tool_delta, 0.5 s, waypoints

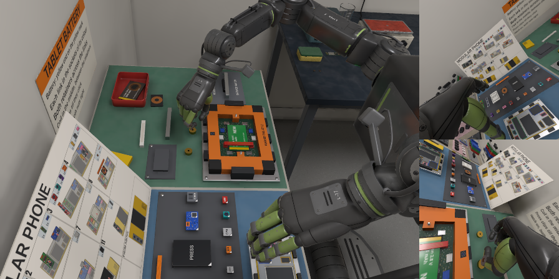R 7 644 667, 0 100 -1, -58 -1 -82, 8, tips 17 31 106, 18 63 108, 7 44 74, -10 40 65, -21 39 58. L 157 463 244, 0 100 0, 100 0 3, 96, tips 15 12 123, 21 -106 124, 4 -106 125, -13 -107 122, -28 -104 102. Base. Camera 710, 5 73 69, 100 -7 0

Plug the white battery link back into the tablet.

R387554501498499578501t500499500i500499500m499500499r500500500l500500501 L500500500500500500500 B500500500
